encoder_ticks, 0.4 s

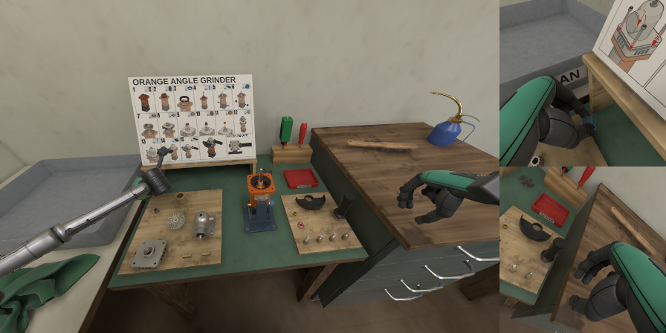R joints -24 58 49 139 67 -83 21, 378 -363 204, 0 0 -100, 100 3 0, 24, tips 15 27 125, 24 66 125, 6 66 126, -10 40 66, -22 39 59. L joints 50 50 -57 94 12 -87 137, 600 356 35, 52 -1 -85, -6 -100 -2, 0, tips 15 -37 124, 16 -57 125, 7 -44 65, -10 -41 58, -22 -41 52. Torso joints 227. Base. Head 0 31. Camera 154 0 517, 77 0 -64, 0 -100 0
1779,2709,2607,3630,2805,1100,2289,24,15,27,125,24,66,125,6,66,126,-10,40,66,-22,39,59,2618,2612,1405,3118,2188,1061,3606,0,15,-37,124,16,-57,125,7,-44,65,-10,-41,58,-22,-41,52,227,0,0,2048,2048,2406

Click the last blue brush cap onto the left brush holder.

1779,2710,2606,3630,2805,1100,2289,24,15,27,125,24,66,126,7,66,126,-10,40,66,-21,39,59,2629,2647,1369,3245,2163,1025,3517,0,16,-43,123,17,-52,124,6,-44,65,-10,-41,58,-21,-40,52,227,0,0,2048,2049,2406
